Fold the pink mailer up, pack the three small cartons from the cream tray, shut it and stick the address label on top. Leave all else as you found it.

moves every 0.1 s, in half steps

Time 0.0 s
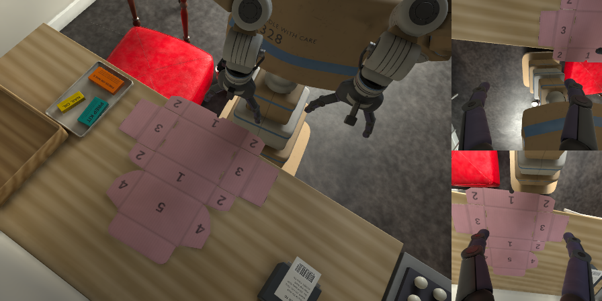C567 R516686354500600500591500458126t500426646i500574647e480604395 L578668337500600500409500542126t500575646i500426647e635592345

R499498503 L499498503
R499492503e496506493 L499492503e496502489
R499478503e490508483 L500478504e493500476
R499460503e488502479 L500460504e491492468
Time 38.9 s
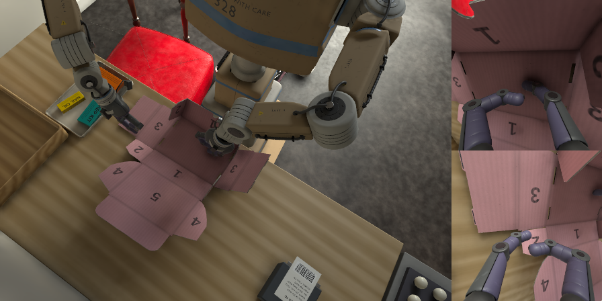C567 R441729355533592481579462452000t500500646i500511608e408640419 L503737345477596514582527449000t500499645i500489608e563640322

R439516441
R460526449
R488530459
R513526467
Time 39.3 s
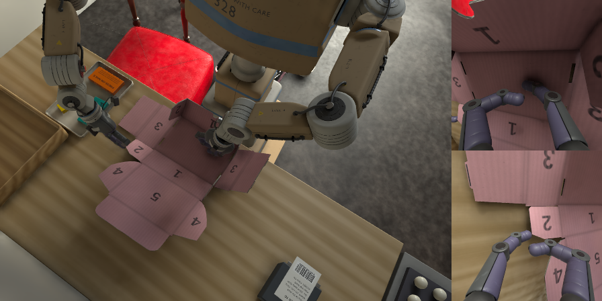C567 R434734345533592481579462452000t500500646i500511608e415643409 L503737345477596514582527449000t500499645i500489608e563640322

R530516472
R542506474
R534498483
hold
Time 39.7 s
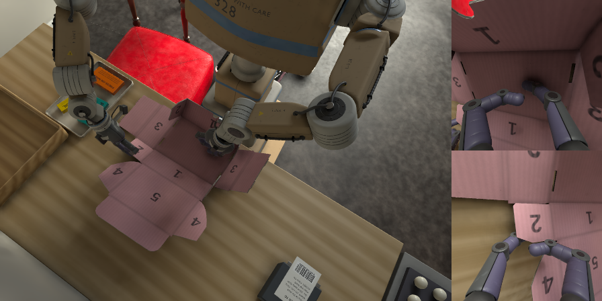C567 R440736341532593481579462452000t500500646i500511608e420646404 L503737345477596514582527449000t500499645i500489608e563640322

hold
hold
R504490511
R507480521 Lt500517507
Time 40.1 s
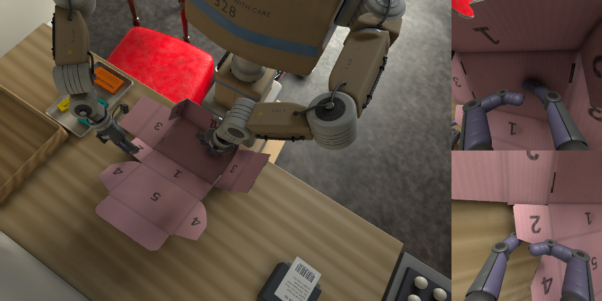C567 R440735342532593481579462452000t500500646i500511608e419645405 L503737345477596514582527449000t500499645i500489608e563640322

R512466525e477476520
R521458525e479470516
R531456519
R544454512500500500500
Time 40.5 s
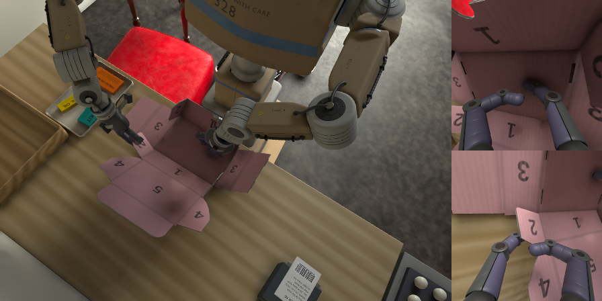C567 R445728346532593480579462452000t500499647i500511608e415640409 L503737345477596514582527449000t500499645i500489608e563640322

R554462502
R561474490
R564488482t500502499
R560502475t500503499
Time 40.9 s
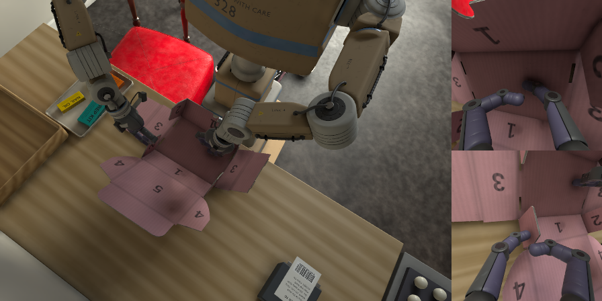C567 R456724343532593480579462452000t500499646i500511608e417638406 L503737345477596514582527449000t500499645i500489608e563640322

R551516473
R541526472
R528532473
R517532474
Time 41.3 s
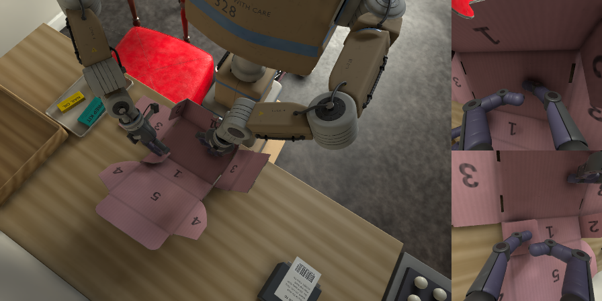C567 R464729338532593481579462452000t500501646i500511608e424642400 L503737345477596514582527449000t500499645i500489608e563640322

R509522483
R504506495
R495482515t500499500
R486464529t500499501
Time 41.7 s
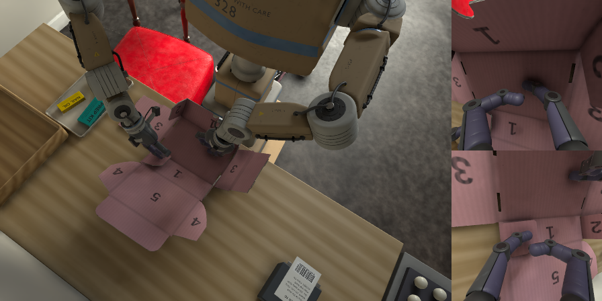C567 R464729338532593480579462452000t500502645i500511608e426643399 L503737345477596514582527449000t500499645i500489608e563640322

R470456536t500498501
R453462538
R437478536e462476538
R433492531502504496500e467486539
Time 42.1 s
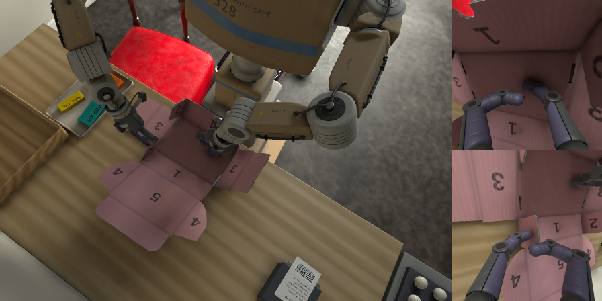C567 R453724345532593480579462451000t500500646i500511608e417639407 L503737345477596514582527449000t500499645i500489608e563640322

R450494533508524482500
R474490535515548466500
R490486538517560458500
R492486539518562455500
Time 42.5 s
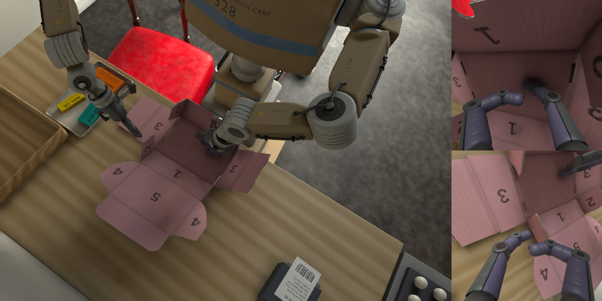C567 R448722352546585475548453426000t500500646i500511608e409642418 L503737345477596514582527449000t500499645i500489608e563640322

R495486540520560454500
R497490539523558452500
R499494539525556451500
R501498538527552450500
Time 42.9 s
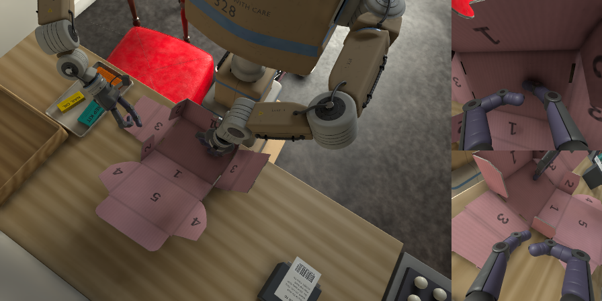C567 R447720359561572466498459409000t500500646i500511608e403649434 L503737345477596514582527449000t500499645i500489608e563640322

R507502540530550448500
R509506541533548444500
R509508541533548444500
R508508539530544448500
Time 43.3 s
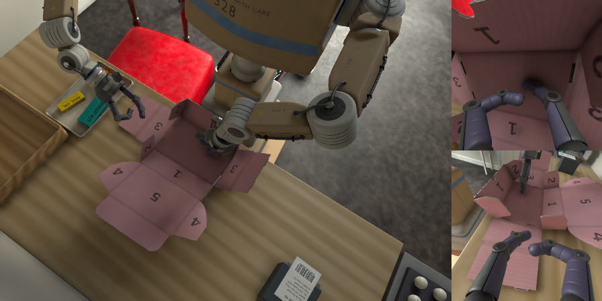C567 R448721367572555458456490411000t500500646i500511608e402656447 L503737345477596514582527449000t500499645i500489608e563640322

R508504526518528467500
R505500509506510487500e500502509
hold
R502498499500500500500
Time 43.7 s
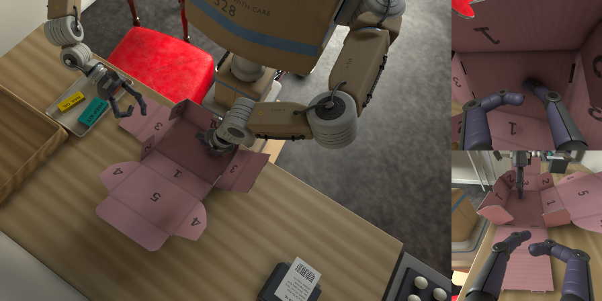C567 R449722369574550455448500415000t500500646i500511608e402658452 L503737345477596514582527449000t500499645i500489608e563640322

hold
Rt500499500i500501501
Rt500484504i500507512
Rt500450505i500534531
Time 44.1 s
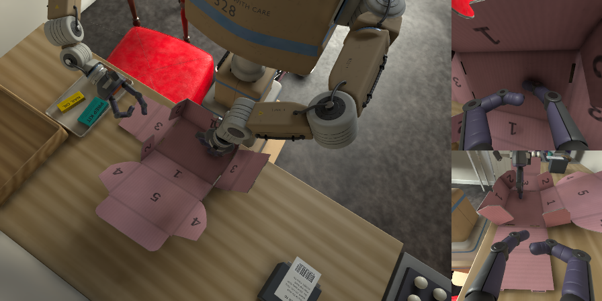C567 R449722369574550455448500415005t500492649i500514615e402658452 L503737345477596514582527449000t500499645i500489608e563640322

Rt500423494i500571529
Rt500421481i500581510
Rt500447479i500560493
Rt500470481i500532486
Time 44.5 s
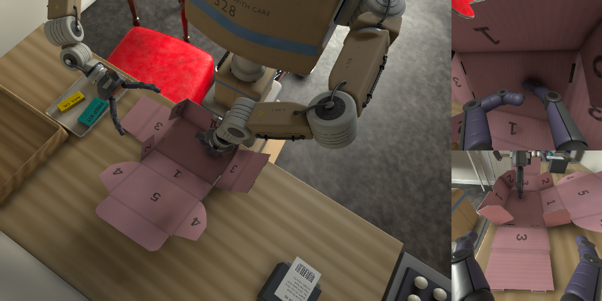C567 R449722369574550455448500415126t500407634i500594634e402658452 L503737345477596514582527449000t500499645i500489608e563640322

Ri500512492
hold
hold
R509526483502488499500
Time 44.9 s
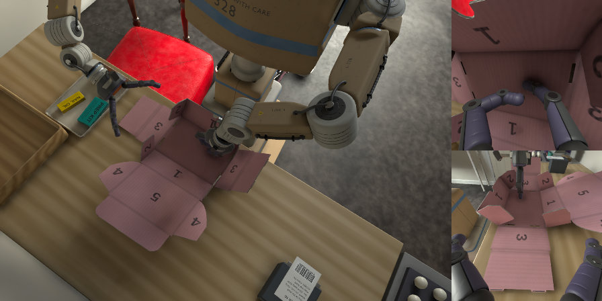C567 R449722369574550455448500414126t500399627i500602629e402658452 L503737345477596514582527449000t500500646i500489608e563640322

R516554468504478500500
R521566456504472500500 Lt500517506
R522562458504474500500
R534548462503482501500
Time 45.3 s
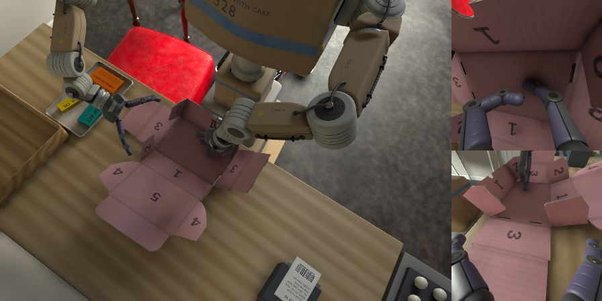C567 R453735361582549471465503406126t500399626i500602629e410663429 L503737345477596514582527449000t500500645i500489608e563640322

R546530467503492501500 Lt500516507
R547514478 Lt500516507
R540504486501500502500
R534500499499500503500
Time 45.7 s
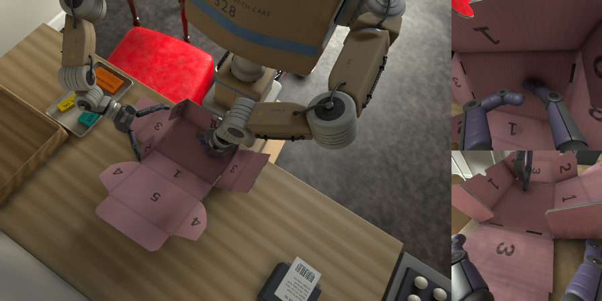C567 R461739357583550474467504406126t500399626i500602629e415667421 L503737345477596514582527449000t500500645i500489608e563640322

R531498510497502502500
R529496518493508504500
R531496519490514506500
R532494512490522503500 Lt500515507
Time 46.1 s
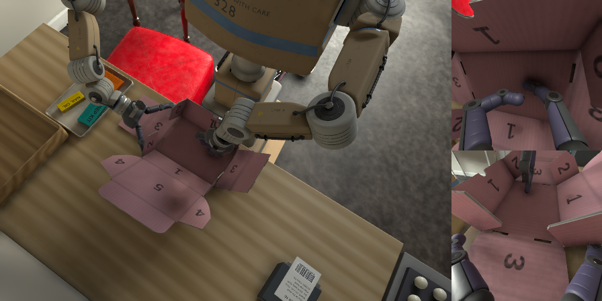C567 R467739359579551465460498408126t500399626i500604627e413670430 L503737345477596514582526449000t500500645i500489608e563640322

R532492505492526502500
R528486500497520499500
R523480501501514497500i500497502e495500519
R519472501e492492507
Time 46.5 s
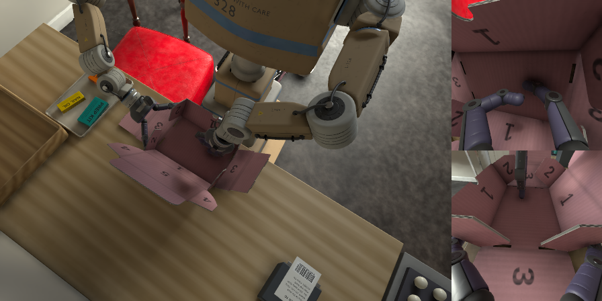C567 R471737359573550454448499415126t500398626i500603628e411673440 L503737345477596514582526449000t500500645i500489608e563640322

R515468503502502499500i500497502
R512474500 Lt500515508
R509484500
hold
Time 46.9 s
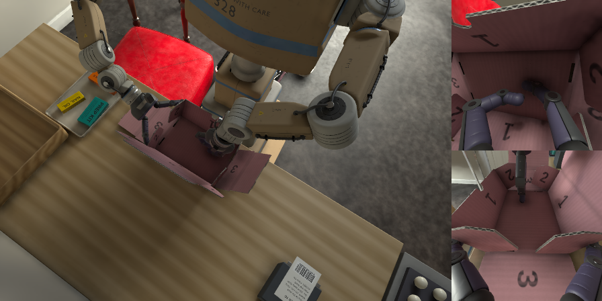C567 R472734360573550454447501415126t500398626i500601629e410671441 L503737345477596514582526449000t500499645i500489608e563639322

hold
hold
R508486498498496501500t500503502i500495504
R506480499t500508506i500487509
